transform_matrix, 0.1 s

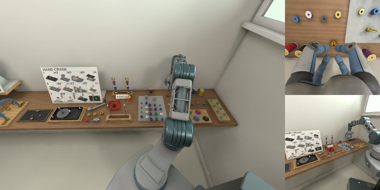R 371 -568 88, 3 -2 -100, 100 5 3, 29, tips 0 -24 158, 23 0 158, 0 24 158, -23 0 157. Base. Head -43 45. Camera -1 108 742, 52 -48 -71, -68 -73 0
matrix: -0.048 0.998 0.029 0.371 0.999 0.049 -0.023 -0.568 -0.025 0.028 -0.999 0.088; gripper: 0.029; thumb: 0.000 -0.024 0.158; index: 0.023 0.000 0.158; middle: 0.000 0.024 0.158; ring: -0.023 0.000 0.157
base: 0.000 0.000 0.000
head: -0.753 0.785

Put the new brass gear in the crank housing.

matrix: -0.048 0.999 0.008 0.374 0.999 0.048 -0.004 -0.564 -0.004 0.008 -1.000 0.062; thumb: 0.000 -0.025 0.157; middle: 0.000 0.025 0.157
